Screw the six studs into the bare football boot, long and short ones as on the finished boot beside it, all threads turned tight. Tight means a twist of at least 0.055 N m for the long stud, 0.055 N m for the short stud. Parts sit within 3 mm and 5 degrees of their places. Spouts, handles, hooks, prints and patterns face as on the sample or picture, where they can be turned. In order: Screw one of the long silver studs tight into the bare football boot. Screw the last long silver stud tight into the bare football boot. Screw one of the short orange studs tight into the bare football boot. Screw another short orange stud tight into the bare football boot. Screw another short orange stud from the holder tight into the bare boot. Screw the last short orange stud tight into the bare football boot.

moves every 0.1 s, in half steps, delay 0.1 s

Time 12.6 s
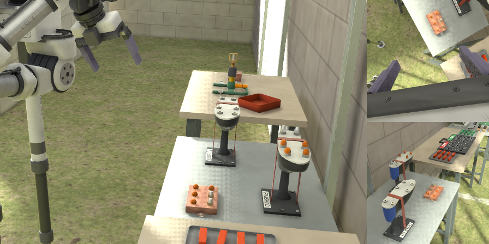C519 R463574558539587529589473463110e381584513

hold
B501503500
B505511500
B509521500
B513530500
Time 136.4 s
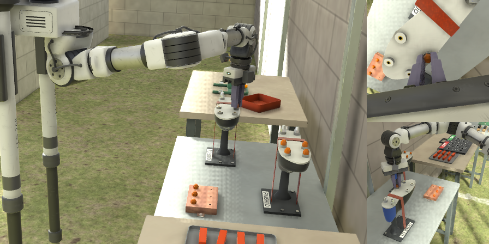C519 R549625652499600500569501572012e502565576

R500500500500510500500
R500500500500516500500e498490502
R500500500500500500500
hold
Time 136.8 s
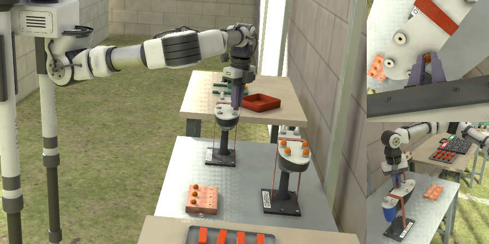C519 R549625652499600500571501571013e502564576

hold
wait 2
R500500500500502500500
R500500500500504500500
hold
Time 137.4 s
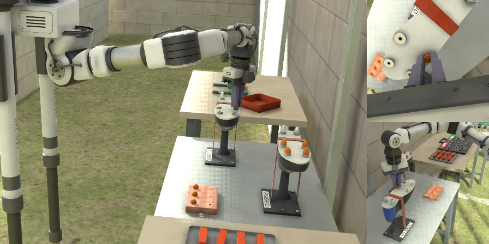C519 R549625652499600500571501571012e502565576

hold
R500500500500504500500
hold
R500500500500504500500
hold
hold
R500500500500504500510
R500500500500504500509
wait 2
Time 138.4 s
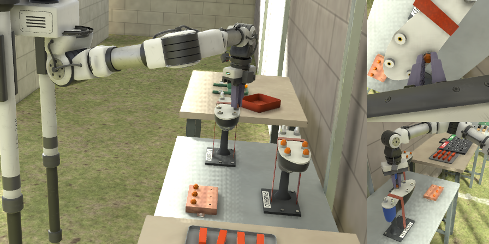C519 R549625652499600500571501570015e502565576

hold
hold
hold
hold
R500488500500494500507
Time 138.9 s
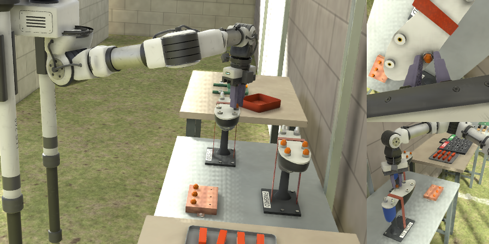C519 R549625652499600500572501569022e501565576

R498476498500484498500
R495464485503468484500
R486462465503452470500
R473464436501438460500
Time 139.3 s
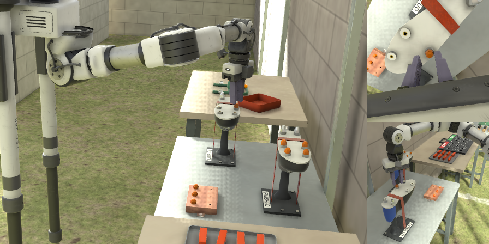C519 R547619649509600502557493582029e498562570

R463472416494430454500e410490382
R455486400482422452500e392490380
R452498398472416454500e384498391
R450514397458412462500e385504408
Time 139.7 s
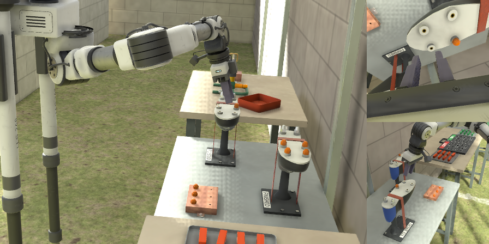C519 R539616631538592505504493600029e477561547

R449528399449412470500e388506423
R450546405442412483500e399500441
R451562412438410495500e410496457
R456580421440410507500e432494473
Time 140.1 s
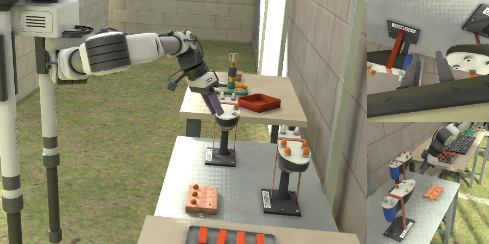C519 R529624612550587499447531579029e457561534

R458592431444410518500e454492485
R463602446452412528500e483496495
R469606460461414536500e511504504
R476602473472418542500e533512508
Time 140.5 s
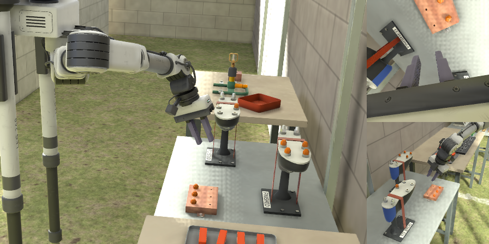C519 R522641601539592496412538529029e451561532

R481590484481422545500e546518513
R483574493492430545500e548526513
R486560497499440540500e546530513
R492542499501458529500
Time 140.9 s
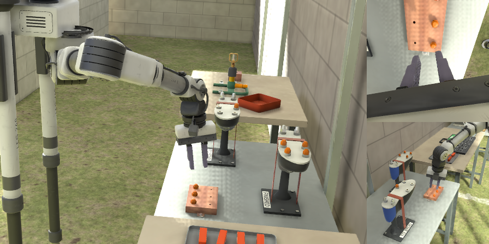C519 R517659598507600499404507473029e460566534

R496528499501474516500
R498514500499488506500
hold
hold
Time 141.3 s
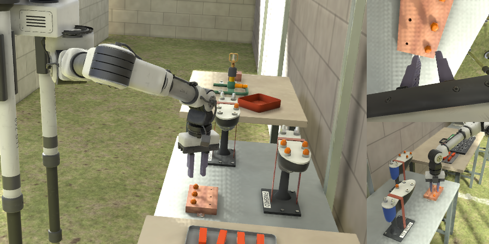C519 R517663598500600500408500461029e463569535

hold
R500512500500498500500
R500526498500494500500
R500536498
R500538498500496500500
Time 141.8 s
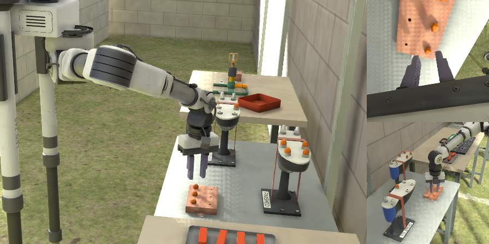C519 R517666598500600500408500460029e464570535

R500532500
R500522500500498500471
R500512500
hold
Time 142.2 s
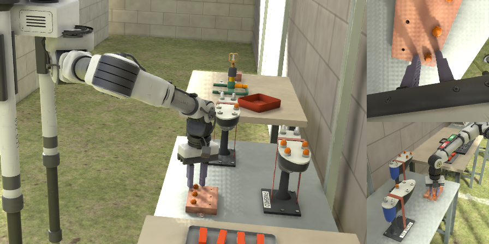C519 R517672598500600500409499458029e465575535

hold
hold
hold
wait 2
R500488500500494500500
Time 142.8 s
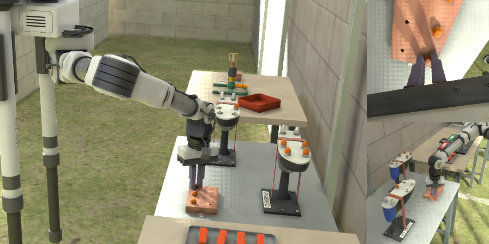C519 R517672598500600500409500458013e466575535

R500472500500486500500e494478501
R500452500500472500500e489464502
R502436502500460500500e487454504
R502412509500448500500
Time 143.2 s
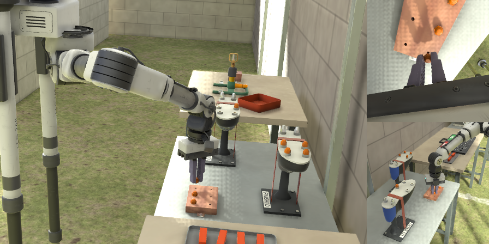C519 R517664598500600500418500443013e464569535

R503396517500438500500
R508384532500430500500
R514380545500424500500e509488508
R519384560500418500500e531496518
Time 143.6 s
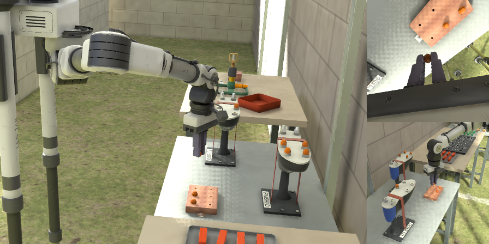C519 R518645602500600499447500415013e462562536

R523394575500416500500e549490531
R528408593500414500500e570482551
R531422605500414500500e582486564
R536440614500418500500e592496576
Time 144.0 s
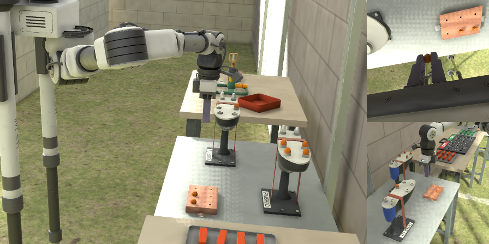C519 R524622621500600500509500400013e475559546

R537456619500420500500e591500582
R534474612502426500500e582508582
R531488599502432500500e569512576
R524498580500442498500e554516563
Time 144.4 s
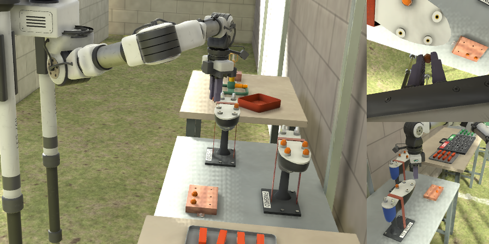C519 R531616643500600500558500418013e491560562

R519504562500450498500e541516552
R514506545500464498500e528512538
R511504530500478500500e518508526
R505502515500490500500e508504512
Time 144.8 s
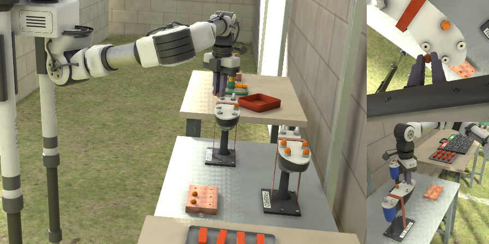C519 R534617652500600500577500436013e497562570

hold
hold
hold
R500512500
R500522500
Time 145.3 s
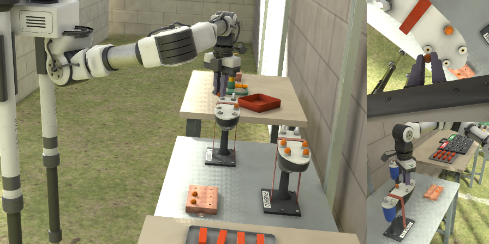C519 R535617654500600500578500438013e498563571

R500530500
R500528500
R500524500
R500518500
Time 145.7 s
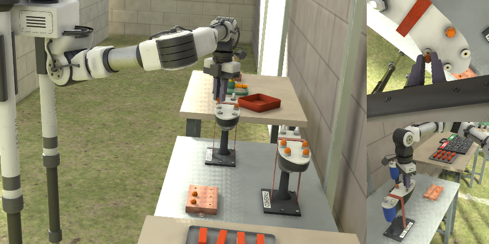C519 R534622653500600500578500438013e499565571

R500512500e500500500
R500508500
hold
hold
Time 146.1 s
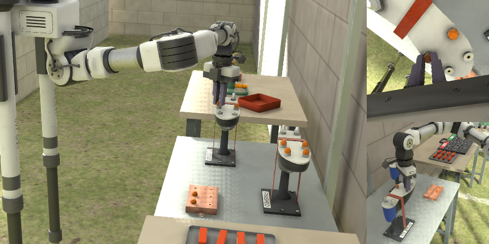C519 R534625654500600500578500438013e499566571

R502502500502546500500e496490499
R502502500500594500500
R502502500500622500500e493472503
R502502498500626500500e491468502
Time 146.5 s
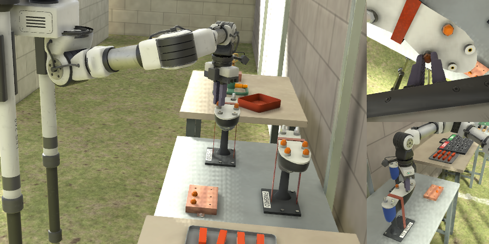C519 R534625654500600499548499412013e499563571

R502502498500626500500
R502502498500626500500e498502498
R502502498500624502500
R500502498502624502500e501508496
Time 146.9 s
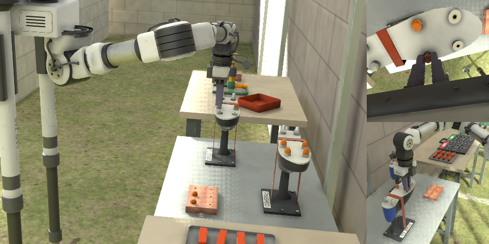C519 R534625654500600499465500406013e498561572

R500502498502626500500
R500502498502626502500
R500502498502626502500e501508496
R500502498502624502500
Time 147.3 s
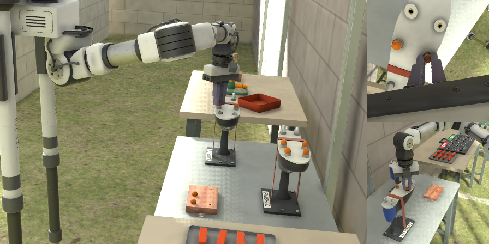C519 R534625654500600499406500465013e498559572

R498502498502624502500
R498502498502624502500e499504496
R498502498502626502500
R498502498502626502500e501508496
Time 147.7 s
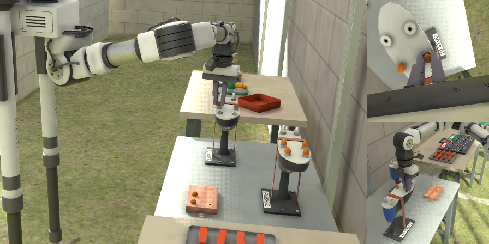C519 R534625654500600499412500548013e498560572

R498502498502626502500e501512494
R498502500502624500500
R498502500502624500500e499502496
R498502500502624502500e501508496
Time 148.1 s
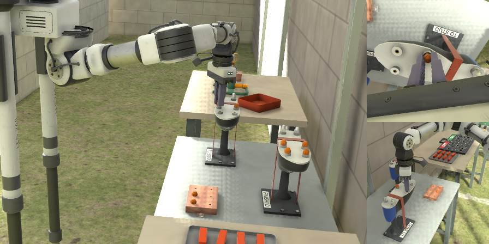C519 R535625654500600500469501595013e498560572

R498502500502626502500
R498502500502626502500e498502498
R498502500502626502500e500504498
R498502500502624502500
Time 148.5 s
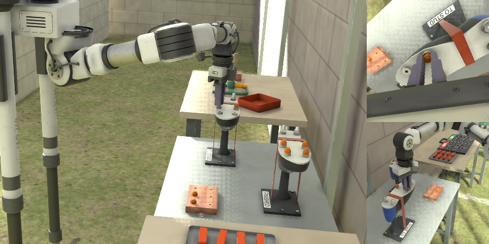C519 R535625653500600500552500586013e498560572

R500502502502624502500
R500502502502616502510e491474502
R500502502502578500509
hold
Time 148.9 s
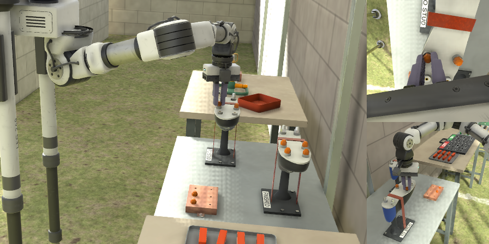C519 R534625653500600499599500510013e497556573

hold
hold
hold
R500498500500500500500
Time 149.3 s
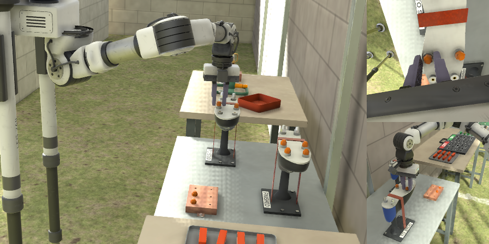C519 R534625654500600500600500504022e497556572

hold
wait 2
R500500498500452500500
R500500498500402500500e506526491
R500500498500376500500
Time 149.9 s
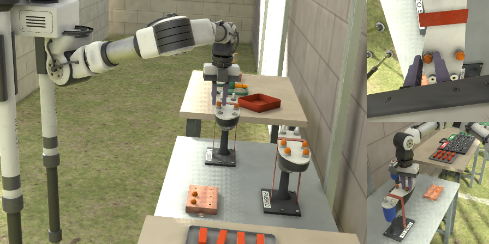C519 R534625654500600500597500524022e497559572

R500500498500374498500e507532493
R500500500500374498500
R500500498500374498500e507528497
R500500500500374500500
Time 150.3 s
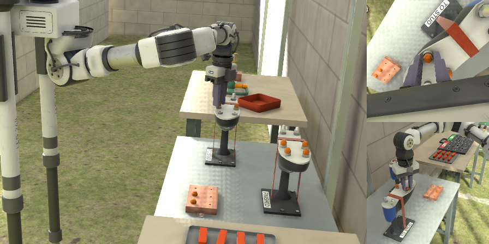C519 R534625653500600500545499589022e499566570

R500500500500372500500e506524499
R500500500500372500500
R500500500500374498500e506520501
R500502500500374498500
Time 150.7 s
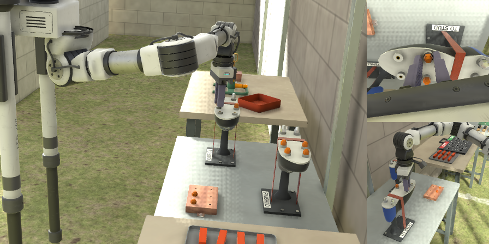C519 R534625653499600500470499595022e500570570

R500500500500374498500e504522499
R500500500500374498500
R500500500498374498500e505516505
R500500500498372498500
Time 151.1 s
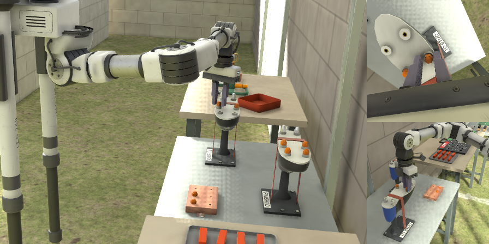C519 R534625653500600500404500529022e501576570

R500500500500372498500e502512500
R500500500500374500500
R500500500500374500500e502512500
R500500500500374500500
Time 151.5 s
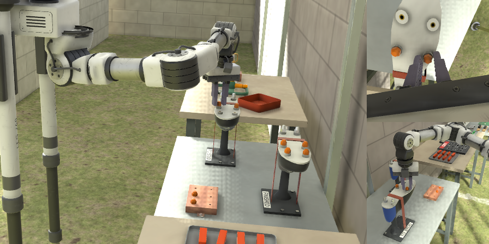C519 R534625653500600500417500445022e502579571

R500500500500374498500e502516500
R500500500500374498500e500512498
R500500500500372498500
R500500500500372498500e502510502
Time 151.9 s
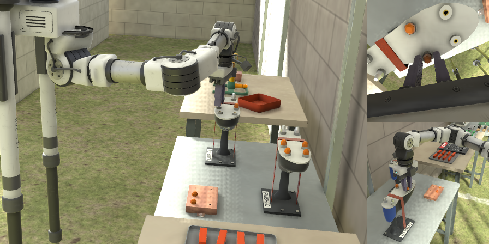C519 R534625653500600500489500401022e502581571

R500500500500382498478
R500498498500422500500
hold
R500500500500494500500
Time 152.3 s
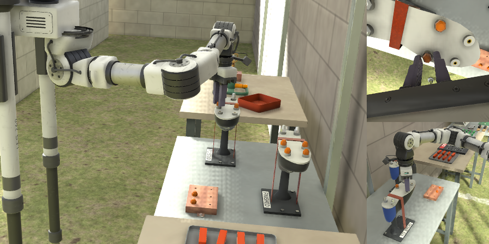C519 R534624653500600500553500415022e502583571

hold
hold
hold
hold
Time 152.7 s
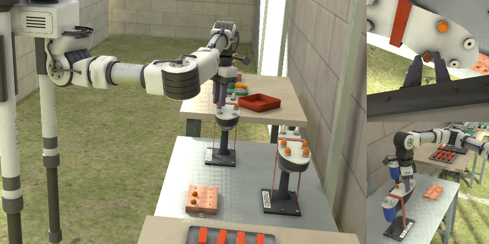C519 R534624653500600500554500416022e502583571

hold
hold
hold
hold
R502500498498548500500e498490498
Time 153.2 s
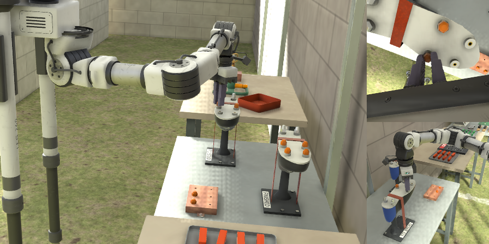C519 R534625654500600500554500416013e502583571

R502500498498596502500
R502500498500626502500e497484495
R502500498500628502500
R500500498500628502500
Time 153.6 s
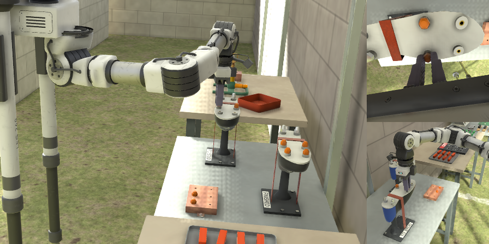C519 R534625654501600500483500401013e502581571

R500500498500628502500e498484500
R501500496499628504500
R501500496499628504500e496482497
R501500496499628504500
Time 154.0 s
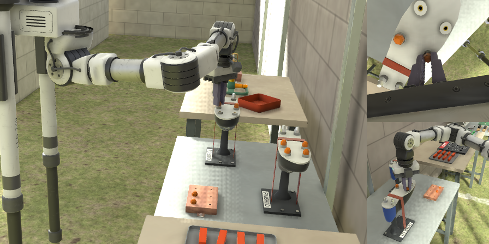C519 R534625654501600500414501449013e502578571

R501500496501628504500e496478499
R501500496502626502500
R501500496502628502500
R499500496501628504500e496482499
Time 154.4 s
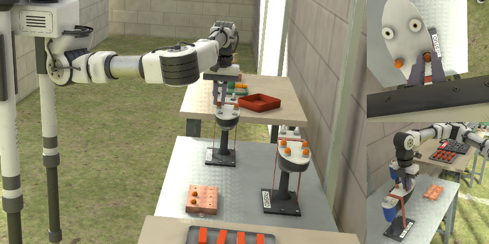C519 R535625654501600500402501522013e501575571

R498500498501628504500
R498500498501628504500e494476499
R498500498502628502500
R498500498502626502500e492474499
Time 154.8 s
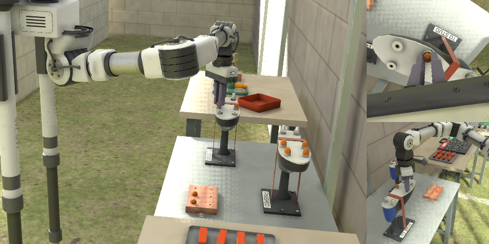C519 R535625654501600499454501589013e501571571

R498500498502626502500
R498500498504628503500e492474499
R498500500504628503500
R498500500504628503500e490470498
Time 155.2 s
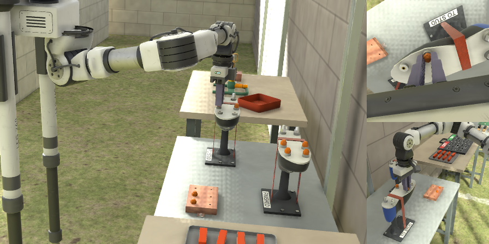C519 R535625653500600499548501588013e499564571

R498500500504628503500
R498500500502628500500e488468500
R498500500502618500510
R500500500502578500509
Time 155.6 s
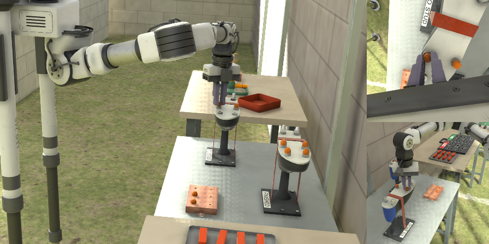C519 R535625653500600499598500522013e497558572

R500500500502534500500
hold
hold
hold
hold
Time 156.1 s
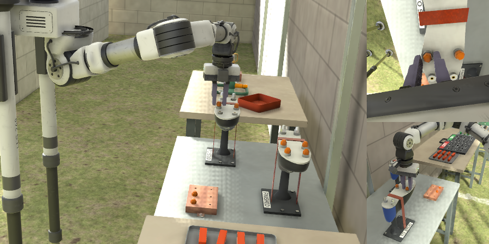C519 R535625653500600500600500507022e497558572

hold
R500500500500452500500e502508498
R500500500500404500500
R500500500500376498500e507530493
R500500500500374498500
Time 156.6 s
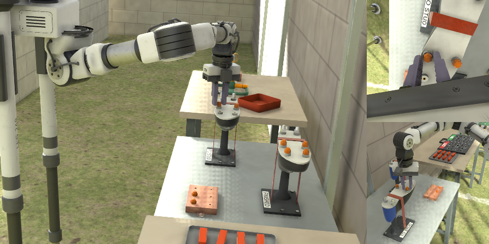C519 R534625653500600500583500556022e498561571

R500500500500372498500e507528495
R500500500500372500500
R500500500500374500500e507528497
R498500500500374500500
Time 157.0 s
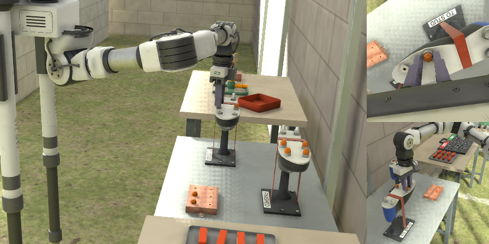C519 R534625653500600501510499599022e499568570

R500500500500374498500e506522501
R500500500500374498500
R500500500498374498500e504516501
R500500500500372498500
